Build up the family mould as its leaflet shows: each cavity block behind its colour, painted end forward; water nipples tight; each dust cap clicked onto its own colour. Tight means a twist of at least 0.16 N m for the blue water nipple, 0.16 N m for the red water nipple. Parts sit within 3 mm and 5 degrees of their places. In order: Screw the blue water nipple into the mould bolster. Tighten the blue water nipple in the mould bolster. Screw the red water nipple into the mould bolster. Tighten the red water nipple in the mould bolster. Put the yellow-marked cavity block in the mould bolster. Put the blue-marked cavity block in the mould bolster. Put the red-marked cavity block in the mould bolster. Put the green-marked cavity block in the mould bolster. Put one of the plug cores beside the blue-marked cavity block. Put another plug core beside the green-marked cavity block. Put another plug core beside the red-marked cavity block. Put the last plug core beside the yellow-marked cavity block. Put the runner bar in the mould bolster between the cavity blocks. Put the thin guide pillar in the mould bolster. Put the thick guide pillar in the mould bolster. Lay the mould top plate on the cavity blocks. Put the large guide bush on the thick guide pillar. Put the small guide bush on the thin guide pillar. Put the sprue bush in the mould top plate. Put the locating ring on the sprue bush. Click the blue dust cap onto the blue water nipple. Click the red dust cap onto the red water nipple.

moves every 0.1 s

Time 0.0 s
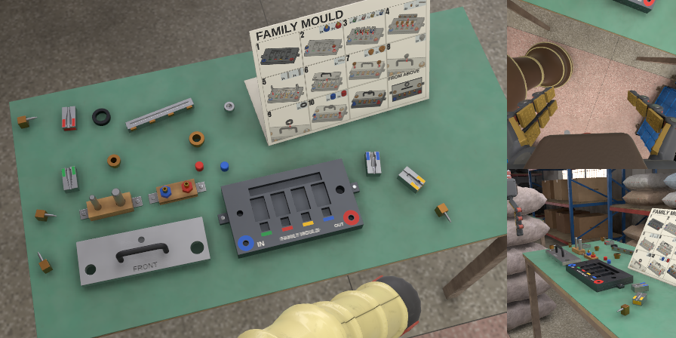C566 R551799299500600500583500556132e493652260

R499498499
R499501499
R500509499e502511502
R500517499e502520501
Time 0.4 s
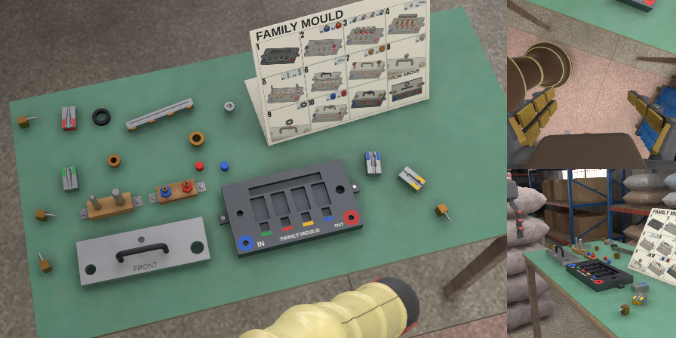C566 R551802299500600500583500556132e493653260

R499523498e502524501
R499521499e502523501
R499518499e501522501
R500511499e499517499
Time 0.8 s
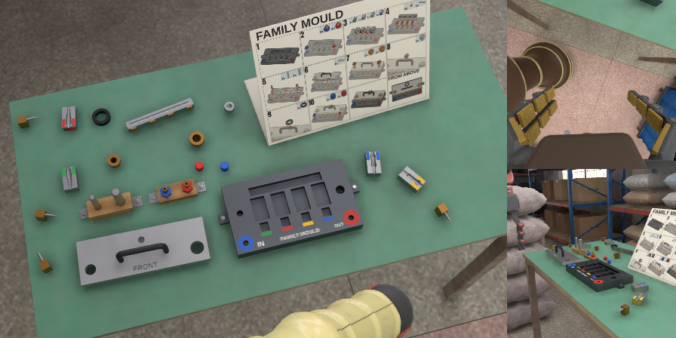C566 R550812299500600500583500556132e493663260

R500503499
hold
hold
hold
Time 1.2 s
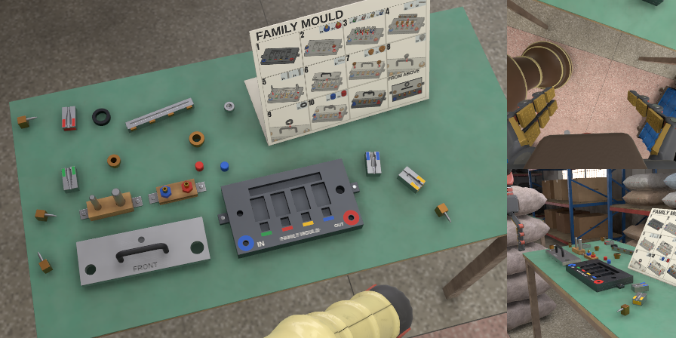C566 R551812299500600500583500556132e492665260

hold
R499499499 B502498500
B509490500
B519479500
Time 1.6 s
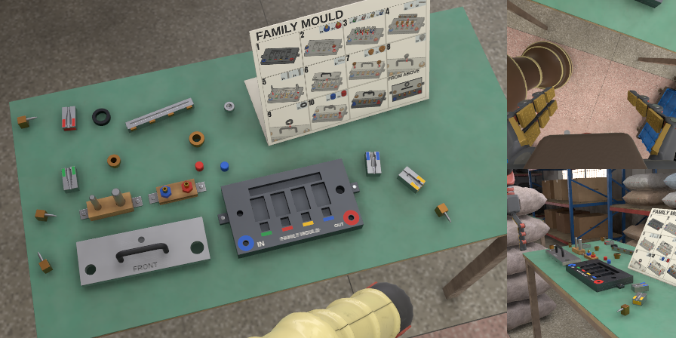C566 R551812301500600500583500556132e493665262

B528470500
B534465500
B534464500
B529469500
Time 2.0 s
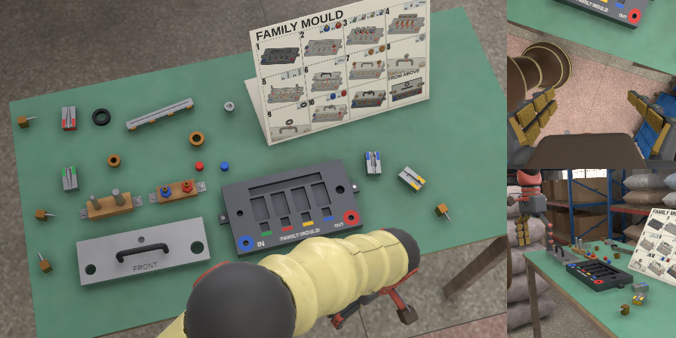C566 R556813324500600499583501556132e498665281

B520478500
B509490500
hold
hold
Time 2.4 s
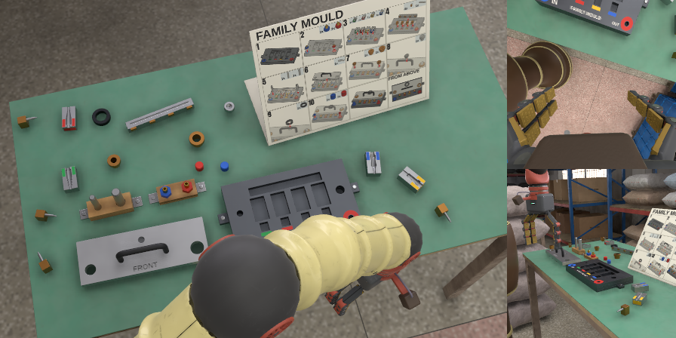C566 R557812327500600500583500555132e499664288

hold
hold
hold
hold
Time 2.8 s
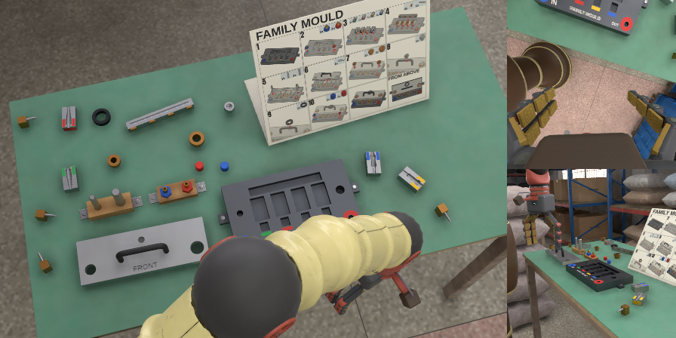C566 R557812328500600499583500556132e499665289

hold
hold
hold
R495490502500499500460
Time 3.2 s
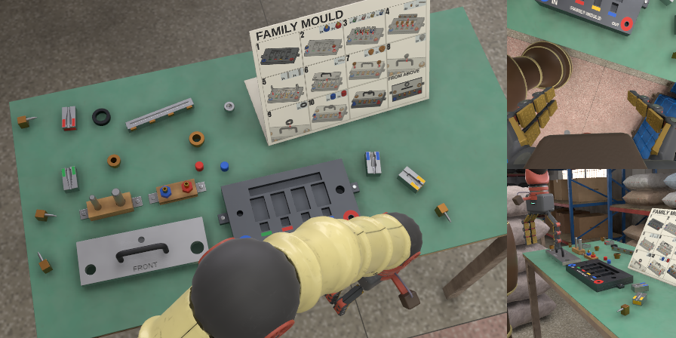C566 R557812328500600500583500556132e499665288

R487482507500498500460
R471482516500495500460
R456489524500492500500
R449494530500490500500
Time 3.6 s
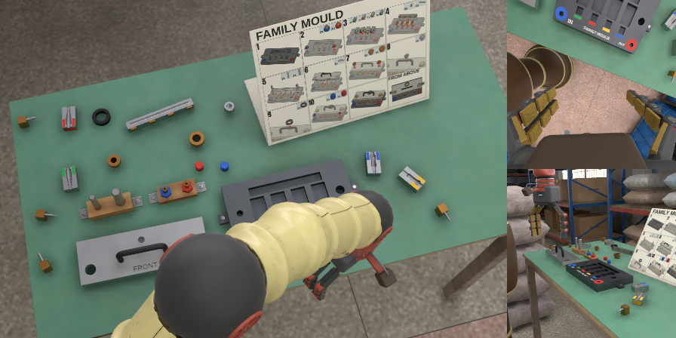C566 R543806336501600499578500563126e490661289

R447497532500489501460
R447499531501489501460
R448499531501490501460
R447499530501490502460
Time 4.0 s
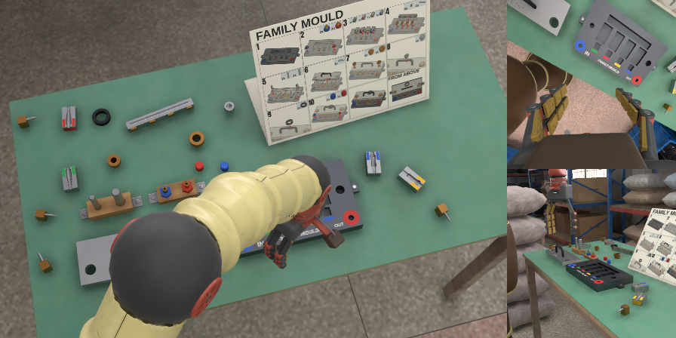C566 R521806351502600499567500574091e480659293

R446499530501490502460
R446499530501490501460
R447499531501489501500
R447499531501489501500
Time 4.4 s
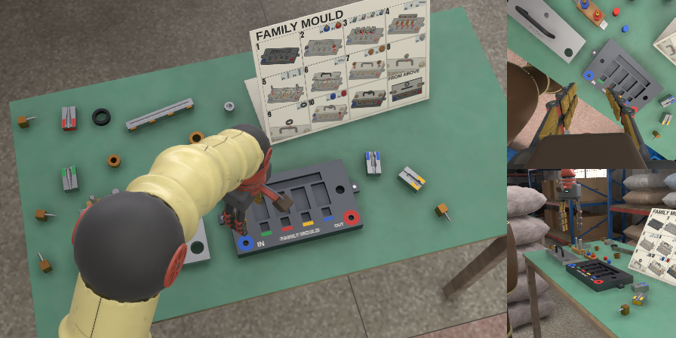C566 R501806363502600499557500582059e471659299

R447499531500490502500
R447500530500490502500
R447501531501490501500
R447506530501490501500
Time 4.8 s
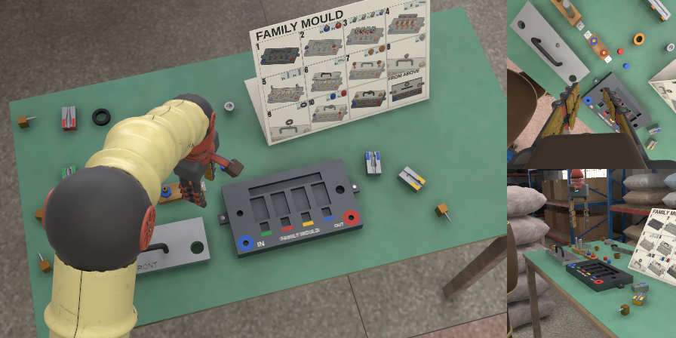C566 R475807379502600499542500591046e462661306

R449513529501490502500
R454525527501491502500
R461537524501492501500
R472547516501494501500
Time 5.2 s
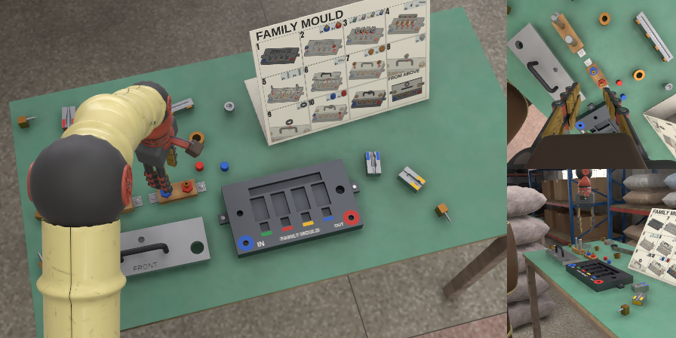C566 R457819390501600499530501595046e455670320

R482549509501496501500
R492540503
R497527500
R499513499
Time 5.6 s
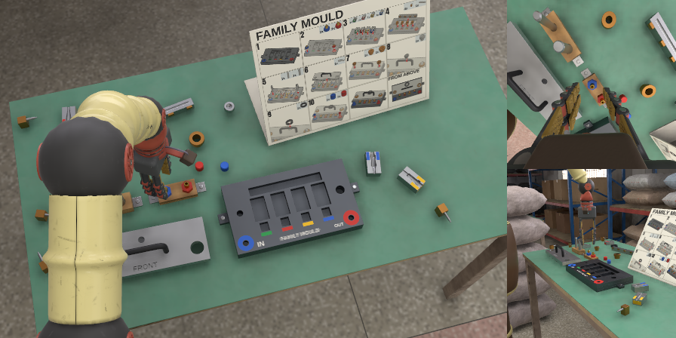C566 R453835392500600499528501596046e452680331

R500503499
R500499499
hold
hold
hold
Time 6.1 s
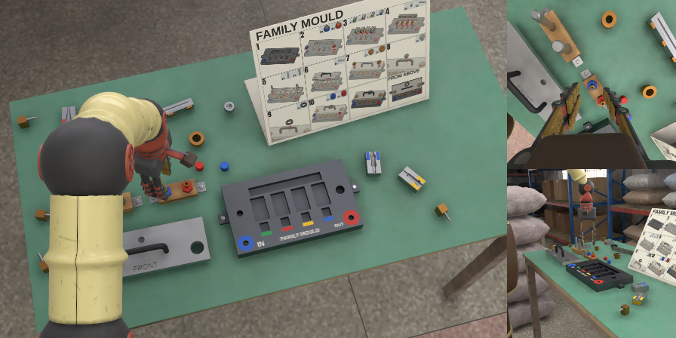C566 R453836392500600500528500596046e453681331

R500498498
R500497498
hold
hold
hold
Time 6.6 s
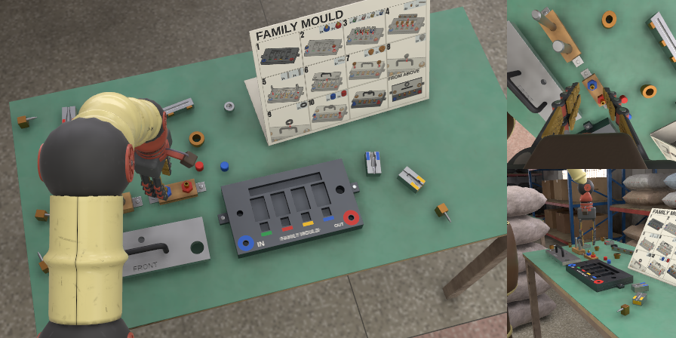C566 R453835392500600500528500596046e453681331

R500506499501501500500
R501515500501502500500
R501520499
R500520499
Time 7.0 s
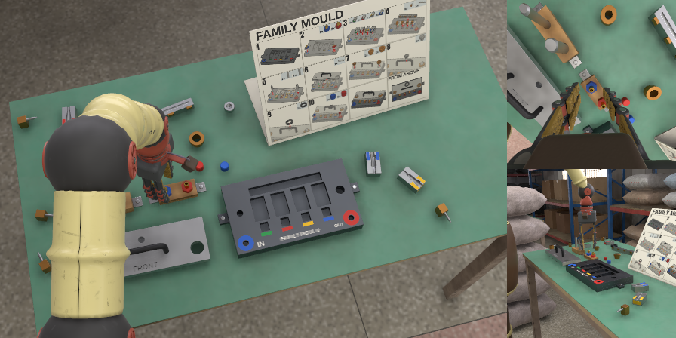C566 R454841392500600500530500595046e453685334

R500518499
R500514499
R500507499
hold
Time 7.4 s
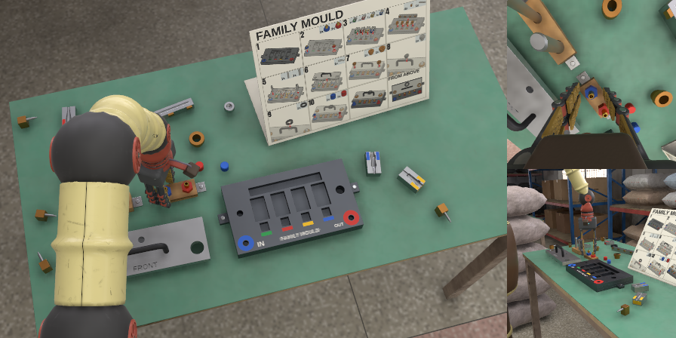C566 R454848393500600500530500595046e453689337

hold
R499498498500500500468
hold
hold
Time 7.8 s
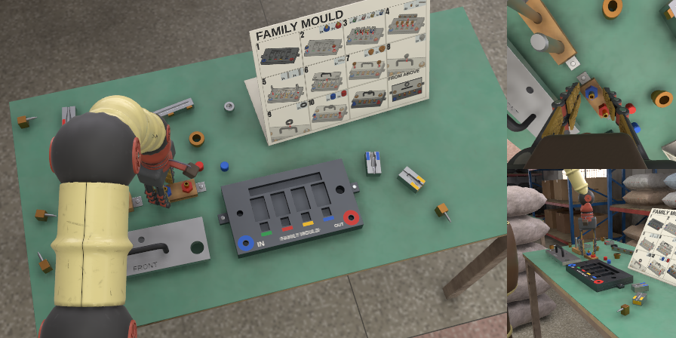C566 R453848392500600500530500595046e453689337

hold
hold
hold
hold
